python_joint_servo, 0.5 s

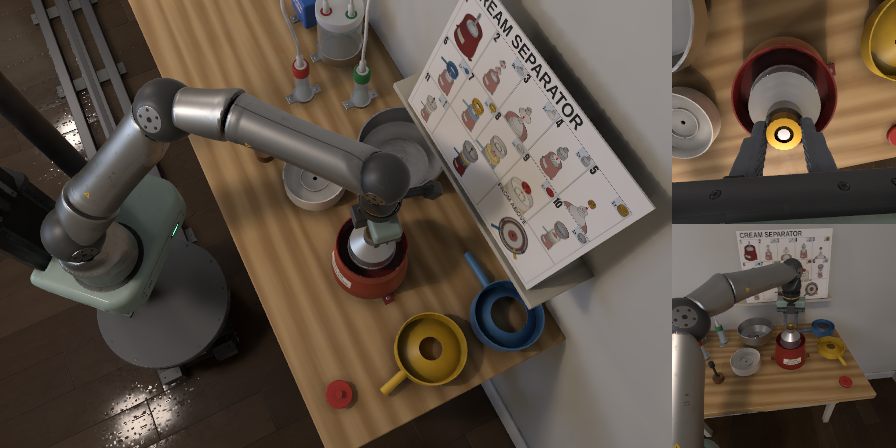R joints -49 43 -63 68 37 89 139, 604 167 992, 0 0 -100, 56 -83 0, 31. Torso joints 377. Base. Camera 647 -172 1934, -11 33 -94, 95 31 -1
arm.servo_j([-0.857, 0.751, -1.093, 1.191, 0.654, 1.553, 2.428])
arm.gripper.move(0.031)
torso.move(0.377)
base.move(0.000, 0.000, 0.000)

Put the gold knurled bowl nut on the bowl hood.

arm.servo_j([-0.887, 0.794, -1.185, 1.194, 0.725, 1.581, 2.773])
arm.gripper.move(0.042)
